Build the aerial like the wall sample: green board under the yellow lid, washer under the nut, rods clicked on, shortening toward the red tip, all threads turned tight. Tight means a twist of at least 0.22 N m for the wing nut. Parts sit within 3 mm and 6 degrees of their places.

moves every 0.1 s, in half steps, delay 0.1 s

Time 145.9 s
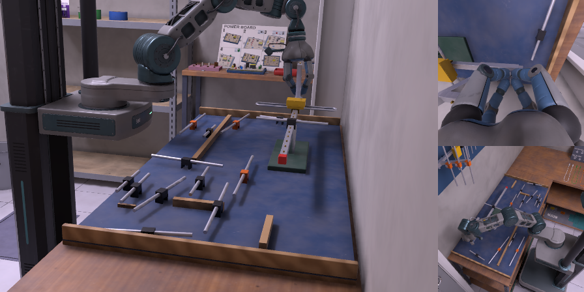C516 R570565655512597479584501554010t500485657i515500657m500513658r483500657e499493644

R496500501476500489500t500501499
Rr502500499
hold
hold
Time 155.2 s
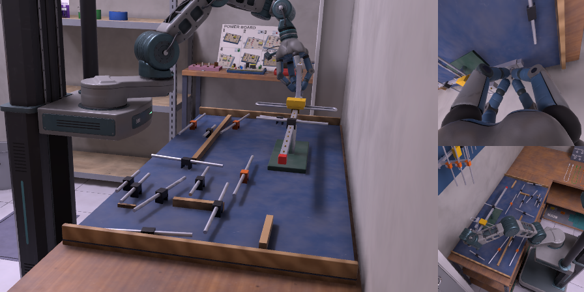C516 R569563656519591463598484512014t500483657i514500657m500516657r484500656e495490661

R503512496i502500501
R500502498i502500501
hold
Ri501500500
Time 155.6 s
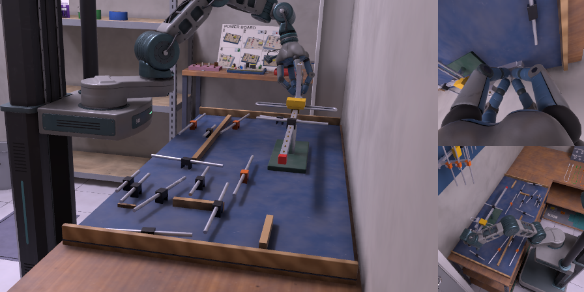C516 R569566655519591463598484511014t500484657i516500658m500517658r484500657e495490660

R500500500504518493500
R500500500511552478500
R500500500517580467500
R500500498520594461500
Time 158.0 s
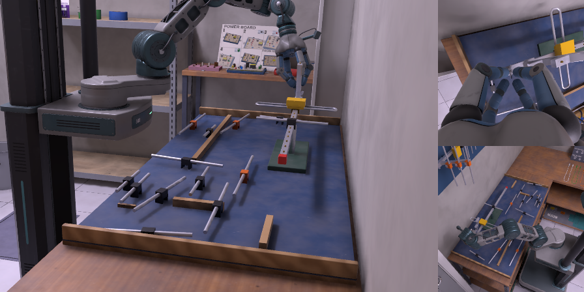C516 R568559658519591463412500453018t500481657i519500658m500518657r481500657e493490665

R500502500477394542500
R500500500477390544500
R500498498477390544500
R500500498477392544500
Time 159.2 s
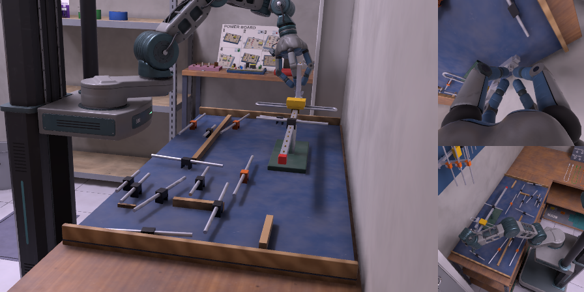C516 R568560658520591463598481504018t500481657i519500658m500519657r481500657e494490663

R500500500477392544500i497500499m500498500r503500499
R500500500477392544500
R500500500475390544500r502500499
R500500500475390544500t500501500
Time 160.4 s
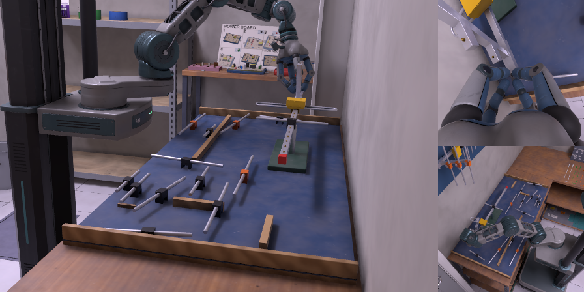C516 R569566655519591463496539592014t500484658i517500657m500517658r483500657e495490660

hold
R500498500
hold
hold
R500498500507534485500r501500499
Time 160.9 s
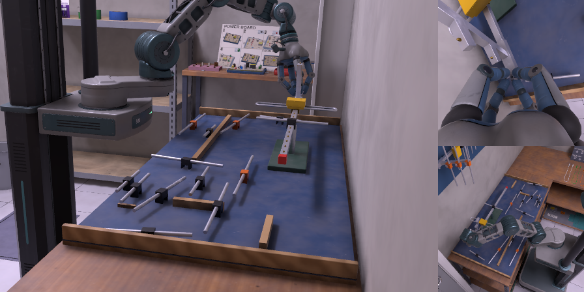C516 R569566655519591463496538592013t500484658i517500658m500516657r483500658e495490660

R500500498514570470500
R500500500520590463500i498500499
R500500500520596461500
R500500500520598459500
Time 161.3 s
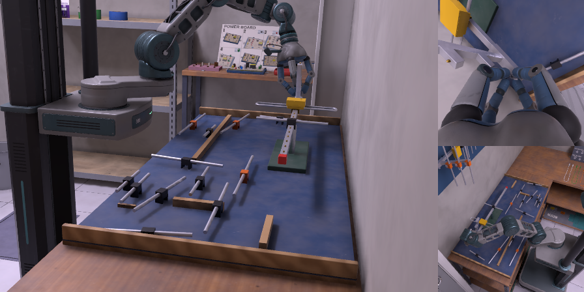C516 R570566655520591463549524584013t500484658i517500658m500516657r483500658e495490661

R500500500522598460500i498500499r502500500
R500500498522598460500
R500500498522600460500r502500499
R500500500522600460500r502500499
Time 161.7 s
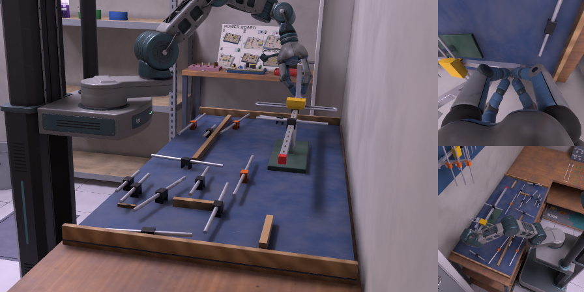C516 R570566655520591463595492530013t500484658i517500658m500516657r483500658e495489661

R500500500522598460500i497500499
R500500500520598459500
R500500500520598459500i498500499
R500500500522598460500
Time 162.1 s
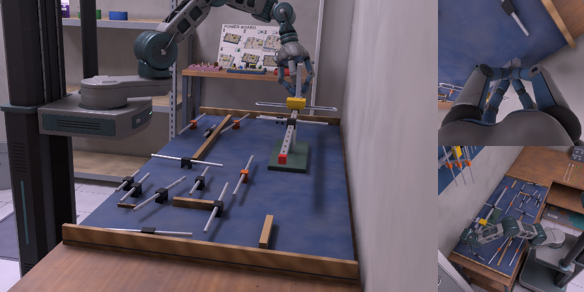C516 R570566655519591462583465458013t500484658i516500658m500516657r484500658e494490663

R500500500522598460500
R500500500520600459500i499500499
R500500500520600459500
R500500500520598459500
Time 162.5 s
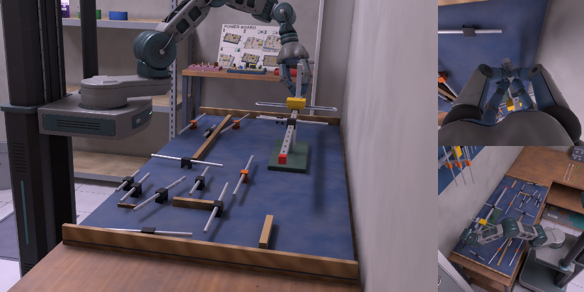C516 R570566655519591462521459411013t500484658i516500657m500516657r484500657e494490664

R500500500520598459500
R500500500521598457500e491502515
R500500500521598457500
R500498500520598459500
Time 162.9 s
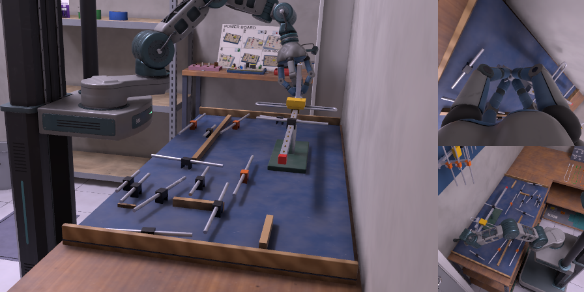C516 R570566655519591463454475415013t500484658i516500657m500516657r484500657e493491666

R500500498522598460500
R500500500520594461500
R498498500517582465500t500498500i501500500m500502500r500500499
R497490504510550480500i502500500r499500499
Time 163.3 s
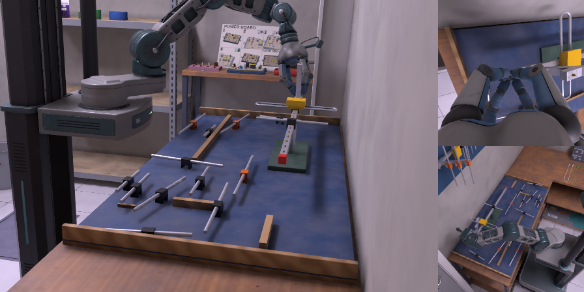C516 R570566655519591463404510473013t500484658i516500657m500516657r484500658e492492668

R494480509t500498500i502500500m500502500
R494474511500498502500r499500500
R494472511497484505500r499500501
R496482507491460516500i501500501r499500501
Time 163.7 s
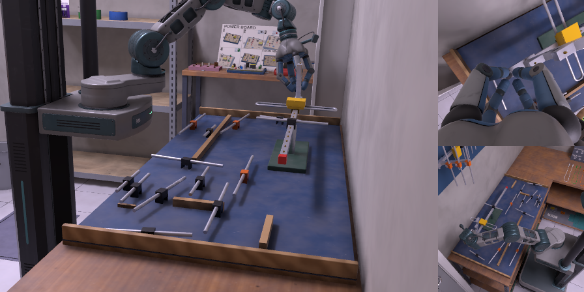C516 R569561657520591463402515486017t500482658i518500657m500518657r483500657e491492669

R498494502484434527500
R500500498480412537500
R500500498479398543500
R500500500477392544500
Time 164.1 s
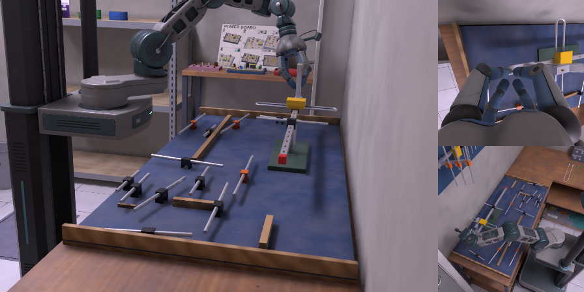C516 R568560658520591463422491438018t500482658i519500658m500518657r482500658e492490667

R500500500477390544500
R500498500476390546500
R500500500476392546500
R500502500477392544500
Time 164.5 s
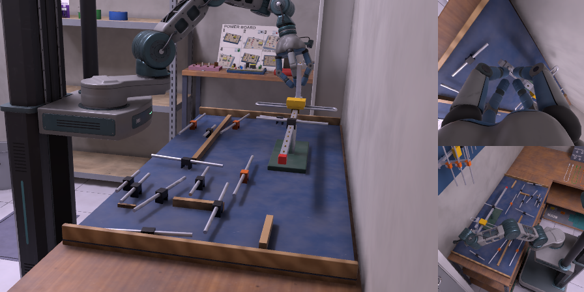C516 R568559658520591463487465407018t500482658i519500658m500518657r482500658e493490666

R500500500477392544500
R498498498477390544500
R500500500476390546500
R500500498476392546500
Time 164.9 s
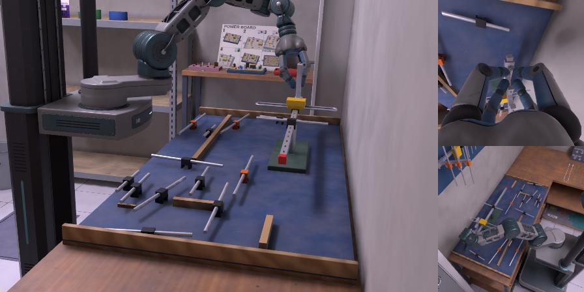C516 R568560658520591463567460438018t500482658i519500658m500518657r482500658e493489664

R500500500477392544500
R500500500477390544500
R500500498475390544500t500501500i498500500m500499500r501500500
R500500500474392546500t500502499i497500499m500498499r503500499
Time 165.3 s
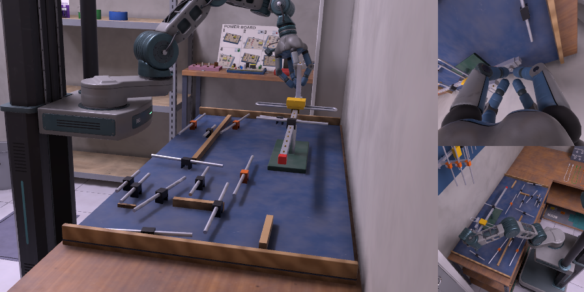C516 R568560658520591463598485515018t500482658i519500658m500518657r482500658e494489663

R500500502476392546500t500501500i499500500m500499500r501500500
R500500502477392544500t500501499i497500499m500498499r503500499
R498500498477394544500r502500499
R498500498478404540500t500501500
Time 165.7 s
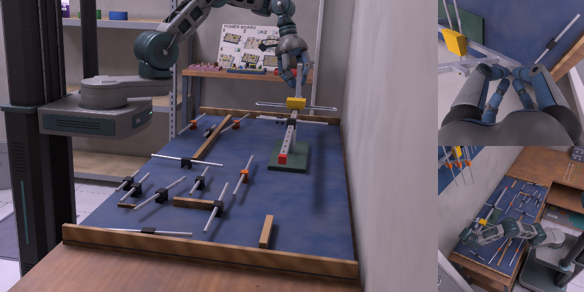C516 R568560658520591463556521580015t500483657i517500657m500517657r484500657e494490663

R500504498483420533500
R503512495490450520500
R504522489496480507500
R506528489i501500500m500500501r499500501
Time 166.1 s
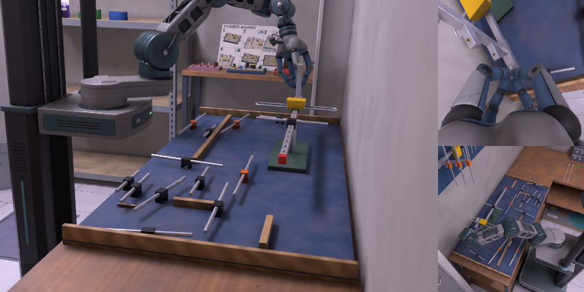C516 R568561657519591463498538592013t500484657i515500657m500516656r485500656e494490662

R506526491
R503516495500500500500i501500501
hold
hold
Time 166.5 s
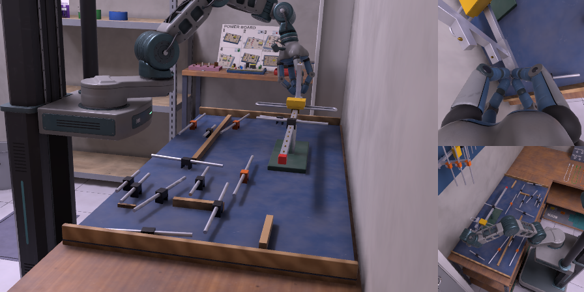C516 R569566656519591463495539592014t500484657i516500657m500516657r484500657e495490660

R500502498507536485500
R500502498516572471500
R500502498520590463500
R500500500522596462500t500501500
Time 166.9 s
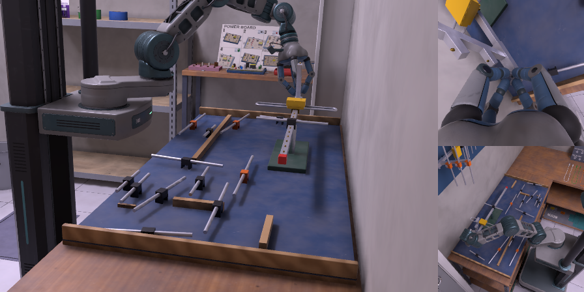C516 R570566655520591463531530590014t500483657i516500658m500516658r484500657e495490661

R500500500522600460500
R500500500520600459500t500501500
R500500500520598459500
R500500500520598459500t500501500i500500499
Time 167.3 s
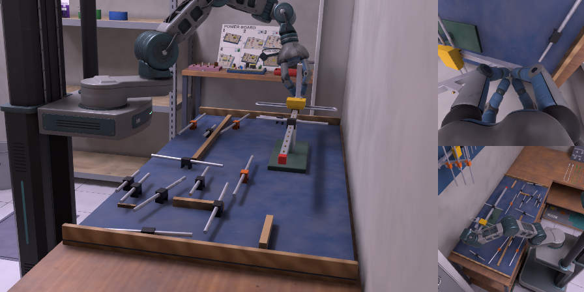C516 R570566655519591462588501547015t500483658i516500658m500517658r484500657e495490662

R500498500522598460500
R500500500522598460500
R500500500520598459500
R500500500520600459500t500502499
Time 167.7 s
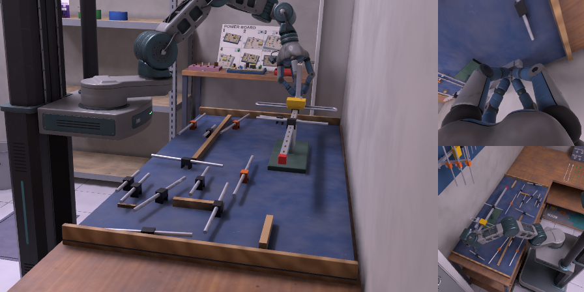C516 R570566655519591463595474484015t500483658i516500657m500517658r484500657e495490662

R500498500523600458500m500498499
R500498500523598458500
R500498498520598459500e493504513
R500500500520598459500
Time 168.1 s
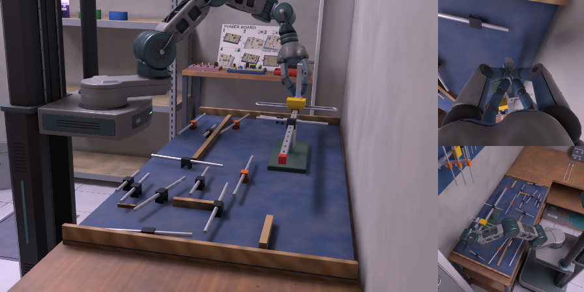C516 R569566655520591463548458423014t500484658i516500657m500517658r484500657e494489663

R500500500520598459500
R500500498522598460500
R500502500522598460500
R500502500520598459500
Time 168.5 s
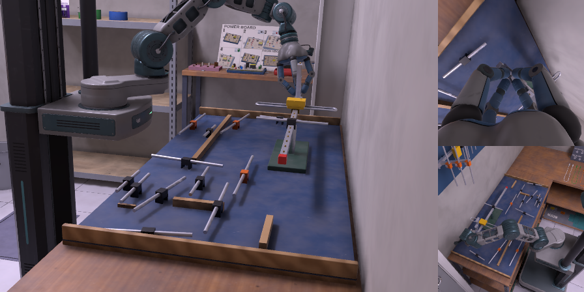C516 R570566655519591463463472411014t500484658i516500657m500517657r484500657e493491666

R500500500520600459500
R500500500520598459500m500498500
R500500500520594461500
R500498500517582467500t500498500i502500501m500500499r497500500
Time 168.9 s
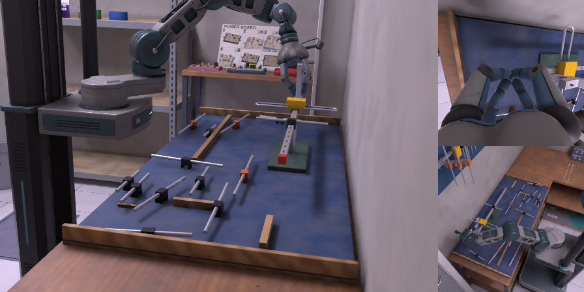C516 R570566655519591463413498450013t500484657i516500657m500517658r484500657e492492668

R497490504510550480500t500497499
R494480509504518493500m500501499r498500500
R493472513500498500500t500498500i501500500
R495470513497484505500t500500501
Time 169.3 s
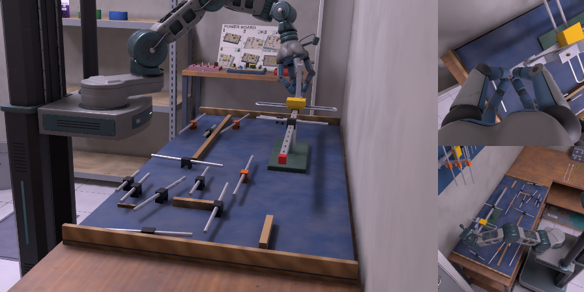C516 R569563656519591463402516488018t500482657i518500658m500518657r481500657e491493670

R496482507491460516500t500500501
R498494502484434527500m500501500
R498500498480412537500
R500500498477398542500
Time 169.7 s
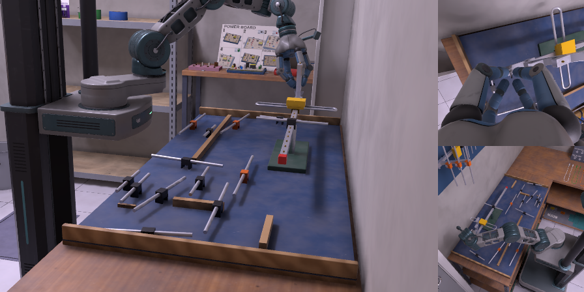C516 R568560658520591463408504461018t500481658i518500658m500518657r481500657e492492669

R500500498477392544500
R500500500476390546500
R500500500476390546500
R500500500477392544500
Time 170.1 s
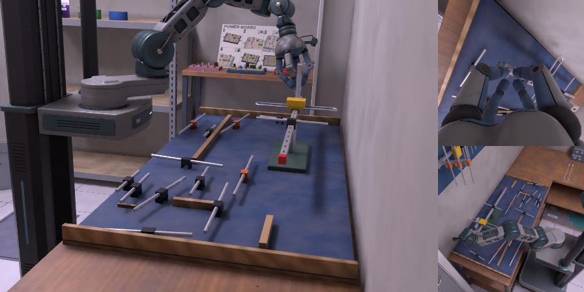C516 R568560658520591462466470411018t500481658i518500658m500519657r481500657e492490667

R500500500477392544500
R500500500476390546500
R500500500476390546500
R500500498476392546500
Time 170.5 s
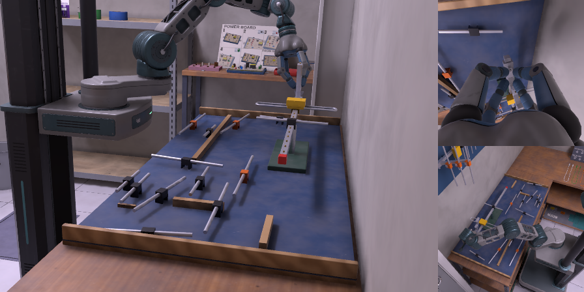C516 R568560658520591463559459431018t500481658i518500658m500519657r481500657e493490664

R498498498477392544500
R500500500477392544500
R500500500477392544500
R500500500476390546500t500501500i499500500
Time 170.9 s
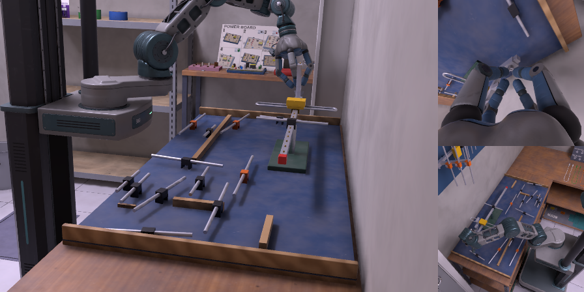C516 R568560658520591463598480504018t500481658i518500658m500519657r481500657e494490663

R500500498476390546500t500502499i497500499m500499499r503500499
R500500500477392544500t500502500i498500500m500498501r502500500
R500502502475392544500t500501499i498500499m500499499r502500499
R498500500475392544500t500501499r501500499
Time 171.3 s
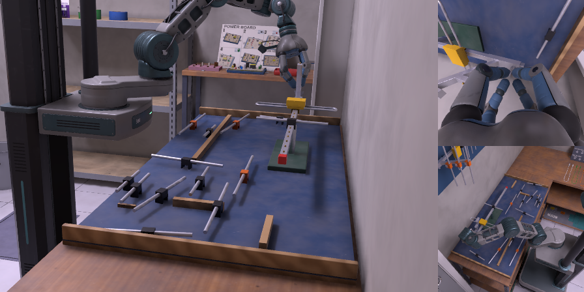C516 R568560658519591463572512568016t500483657i516500657m500518657r483500657e494490663

R498500498480404541500i498500499m500498499r502500499
R500502498483422533500t500501500
R503512495490452520500i499500500r501500500
R506524491495478507500
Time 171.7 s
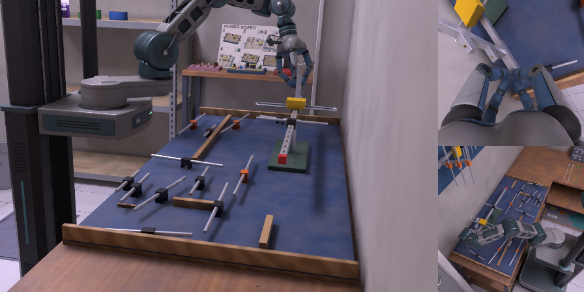C516 R568560658519591463501538593013t500484656i515500656m500516656r485500656e495490663

R505528487
R504524491
R505518495
hold
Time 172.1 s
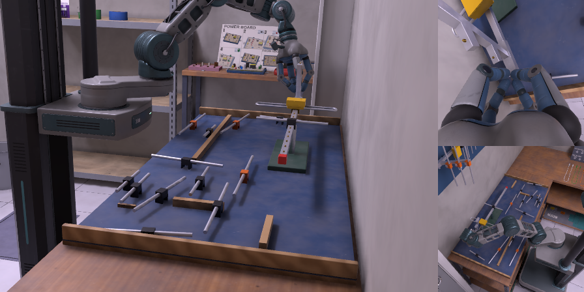C516 R569564655520590462495539592012t500484657i513500656m500516656r485500656e495489661

hold
R500500500
R500502500502506498500
R500500500509536485500
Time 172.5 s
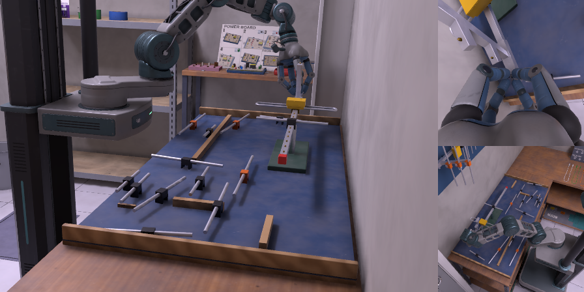C516 R570566655520591463496539592012t500484657i515500657m500516656r485500656e495490660

R500500500516568473500
R500500500519588465500
R500500500520596461500
R500500500520598459500
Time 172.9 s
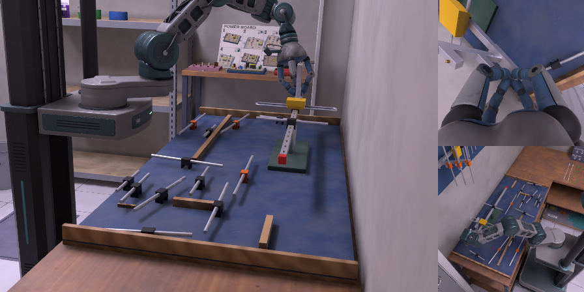C516 R569566655519591463548524584012t500484657i515500657m500516656r484500657e495490661

R500500500520598459500
R500500498522600460500
R500500498522600460500
R500500500522598460500
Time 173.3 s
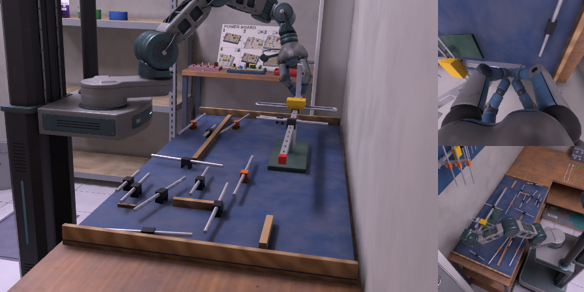C516 R569566655519591463592496539012t500484657i515500657m500516656r484500657e495490662

R500500500520598459500
R500502500520598459500
R500502500522598460500
R500500500522598460500
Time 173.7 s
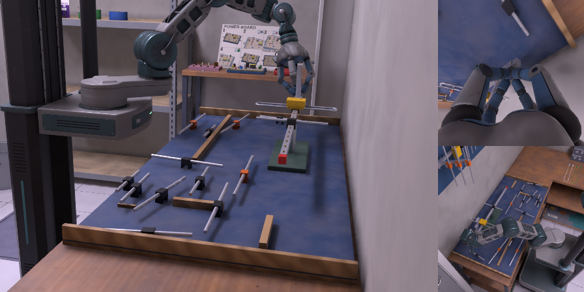C516 R570566655519591462588467466012t500484657i516500657m500516656r484500657e494490663

R500498500520598459500e493502513
R500500500520600459500
R500500500521600457500
R500500500521598457500
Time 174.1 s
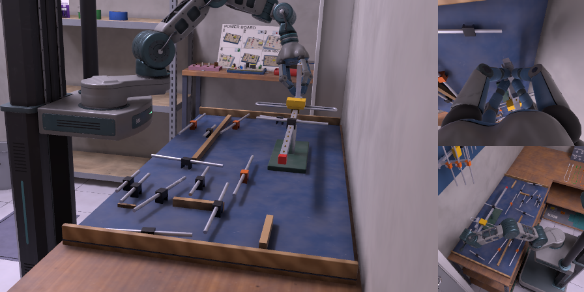C516 R569566655519591462530458414012t500484657i516500657m500516656r484500657e494490665

R500500500520598459500
R500500500522598460500
R500500498522598460500
R500498500520598459500
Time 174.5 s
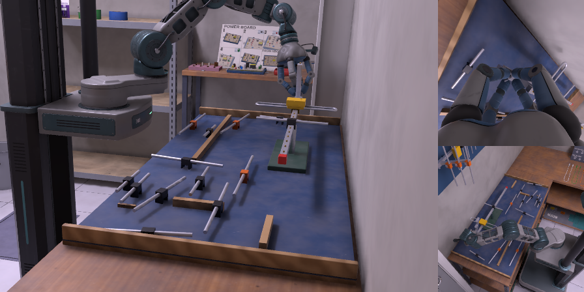C516 R570566655519591463454475415012t500484657i516500657m500516656r484500657e493491667

R500500500520598459500
R500500500520594461500e494516517
R500498500517582465500
R497490504510550480500t500499501i500500499m500501501r501500500
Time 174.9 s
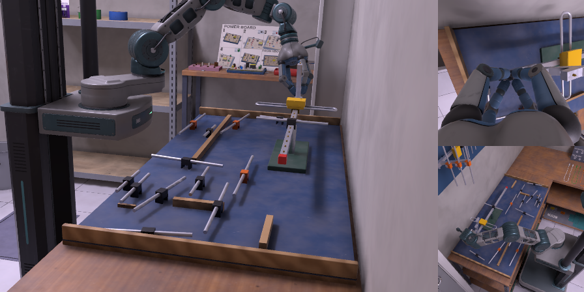C516 R570566655519591463404510473012t500484657i515500657m500516656r483500657e492494670

R495482507504518493500t500498501i502500500m500502501r499500500
R494474511500498502500t500497500i503500500m500502501r498500500
R493472513496484507500t500498500i503500501m500502501
R496482507491460516500
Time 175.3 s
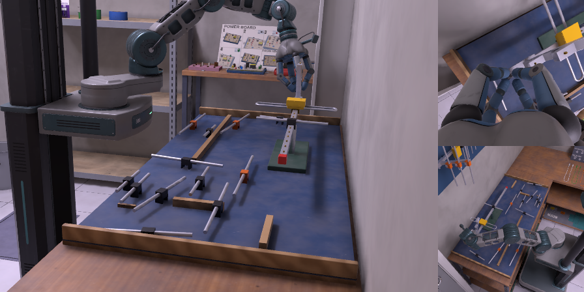C516 R568561657519591463402515485016t500482657i517500657m500517657r483500657e491493671

R498494502484434527500
R500498498480412537500
R500500498479398543500
R500500500477392544500
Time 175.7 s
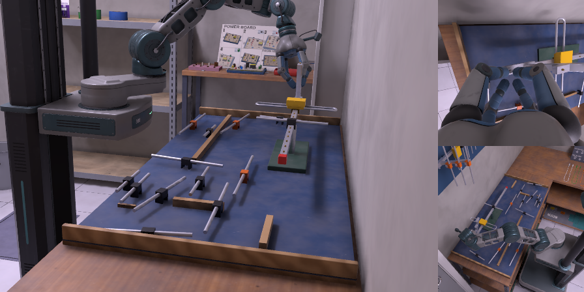C516 R568560658519591462416495445018t500481657i518500657m500518658r482500657e492492669

R500500500477390544500
R500500500476390546500
R500500498476392546500
R500500500477392544500
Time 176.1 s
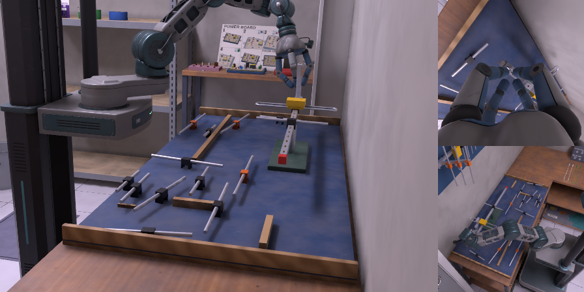C516 R568560658520591462487464407018t500481657i518500657m500518658r482500657e493490666

R500500500477392544500
R500500500476390546500
R500500500476390546500
R500500498476392546500
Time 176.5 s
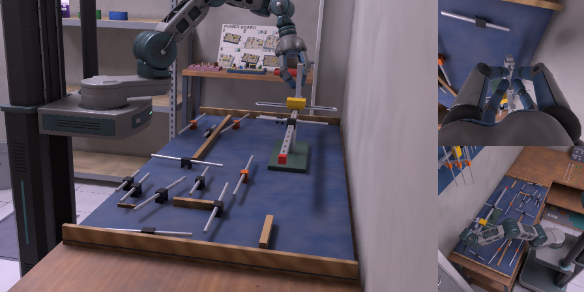C516 R568560658520591463575461446018t500481657i518500657m500518658r482500657e493490664

R498500500477392544500
R500500500477392544500
R500500500476390546500m500499500
R500500500476392546500t500501500i498500499m500497499r502500500
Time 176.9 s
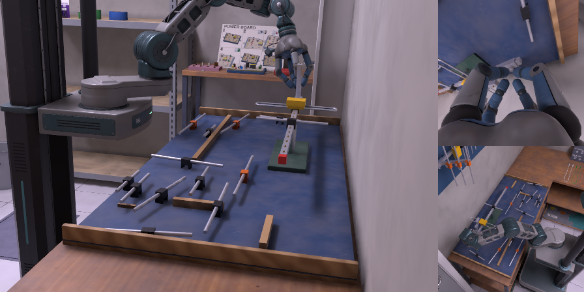C516 R568560658520591463598484514018t500481657i518500657m500518658r482500657e493489663

R500500500477392544500t500502500i498500500m500498500
R498500500477390544500i498500499m500498499
R498500500477392544500t500499500i501500500m500499500r499500500
R500500498478404538500t500501499i499500499m500498499r502500499
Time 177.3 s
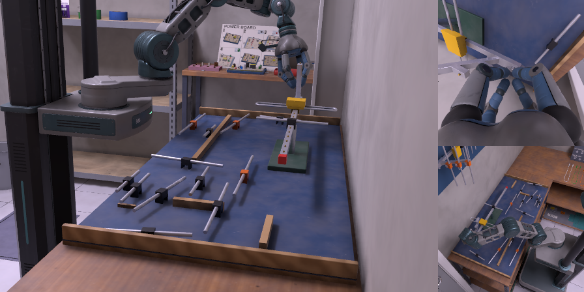C516 R568560658520591463547524585014t500483657i517500657m500516657r483500657e494489663

R500502498481422533500t500499500i501500500m500501500r499500500
R501512494490452520500t500502500i499500500m500499500r502500500
R506524491496480509500t500501500m500499500r501500500
R507528487
